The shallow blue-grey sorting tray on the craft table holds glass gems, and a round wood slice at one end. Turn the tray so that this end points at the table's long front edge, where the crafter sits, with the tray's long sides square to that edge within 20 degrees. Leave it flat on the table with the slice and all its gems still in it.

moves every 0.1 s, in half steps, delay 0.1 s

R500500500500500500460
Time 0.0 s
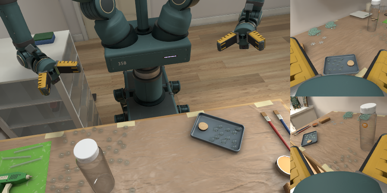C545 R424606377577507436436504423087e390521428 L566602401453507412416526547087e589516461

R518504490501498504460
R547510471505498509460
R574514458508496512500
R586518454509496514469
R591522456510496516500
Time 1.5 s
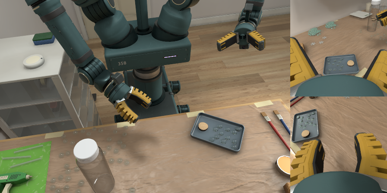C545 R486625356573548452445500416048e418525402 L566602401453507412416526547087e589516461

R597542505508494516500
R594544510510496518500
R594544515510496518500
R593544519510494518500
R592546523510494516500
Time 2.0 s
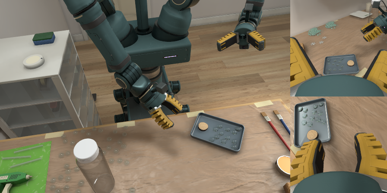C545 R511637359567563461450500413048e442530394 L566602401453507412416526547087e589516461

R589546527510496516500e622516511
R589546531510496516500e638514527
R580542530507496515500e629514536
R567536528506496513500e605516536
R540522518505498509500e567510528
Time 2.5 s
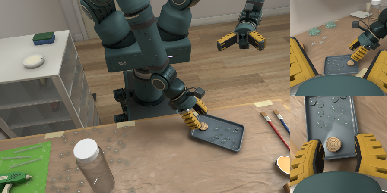C545 R534649366560574469454500411048e474535398 L566602401453507412416526547087e589516461

R518508509e530504515
R503502501e508502504
hold
hold
R501508497
R504522494497500499500e527518504
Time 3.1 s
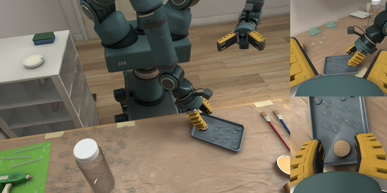C545 R538651368558576471455501411048e483536402 L566602401453507412416526547087e589516461

R506532494e535526505
R509534495e527528499
R509528495e517526494
R507522496e511520494
R506514498e505512496
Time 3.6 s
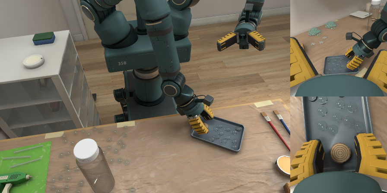C545 R539658366558576470455500411048e489542401 L566602401453507412416526547087e589516461

hold
hold
R500498500500500500519
R500500500
hold
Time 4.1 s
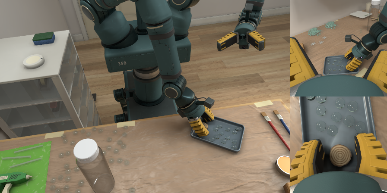C545 R540660366558576470455500411048e489544401 L566602401453507412416526547087e589516461

hold
hold
hold
hold
hold
R498500501500510500500
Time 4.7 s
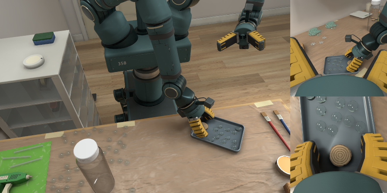C545 R540660366558576470455500411062e489544401 L566602401453507412416526547087e589516461

R496500501500520500500e539496533
R497500503500528500500e557496550
R497502503501534502500e571500565
R495502504501536502500e587508587
R495502504501538502500e602520613
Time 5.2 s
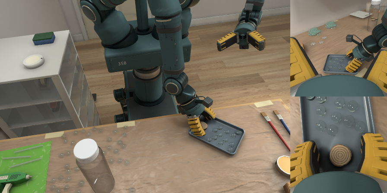C545 R539660366552576460439500421062e500543410 L566602401453507412416526547087e589516461

R496502501500538500500e601536622
R496502499500538500500e587546620
R497502499500538500500e572552611
R498502501500538500500e551546593
R499502498498538501500e536538574
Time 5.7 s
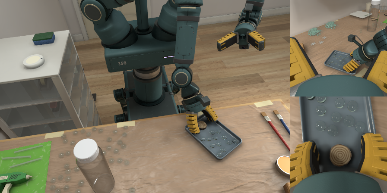C545 R538660366536576446416500445062e522552439 L566602401453507412416526547087e589516461

R499500498498536501500
R499500498500530500500
R499500498500518500500
hold
hold
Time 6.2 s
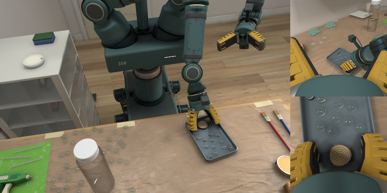C545 R538660366519576438405500470062e528558451 L566602401453507412416526547087e589516462

hold
R500500500500500500490
R500500500500500500490
R500500500500500500490
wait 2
R500500500500500500490
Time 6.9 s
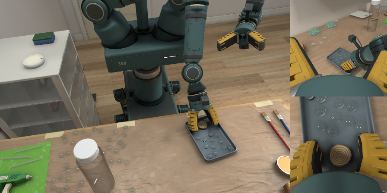C545 R538660366519576438404500470056e528558451 L566602401453507412416526547087e589516461

hold
hold
hold
hold
R500476500e498486513
R496450499500498500500e492466520
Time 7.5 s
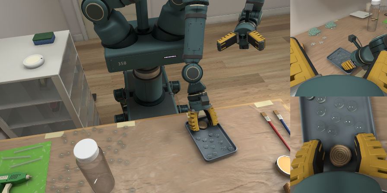C545 R538659366519576438404500470048e528558451 L566602401453507412416526547087e589516461

R477428500500490500500e486450520
R451418498500482500500e479440513
R430422505500474500500
R420438514500470500500
R426454519500472500500
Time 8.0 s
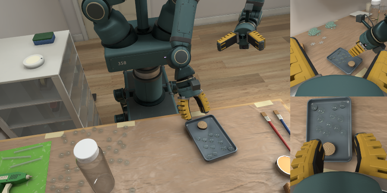C545 R527640367528576441410500456048e524545455 L566602401453507412416526547087e589516461

R443470517500478500500
R470488510
R491498503
hold
hold
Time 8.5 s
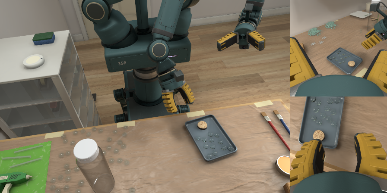C545 R517635370535576445416500445048e520539454 L566602401453507412416526547087e589516461

R500500500
hold
hold
hold
hold
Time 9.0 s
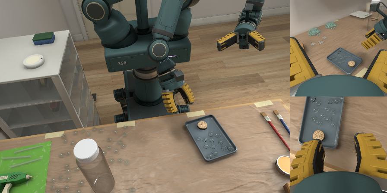C545 R517635370535576445416500445048e520539454 L566602401453507412416526547087e589516461

hold
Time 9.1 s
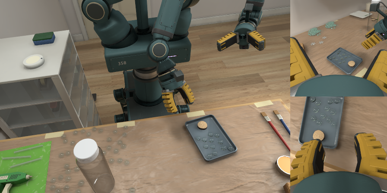C545 R517635370535576445416500445048e520539454 L566602401453507412416526547087e589516461

hold
hold
hold
hold
hold
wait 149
done
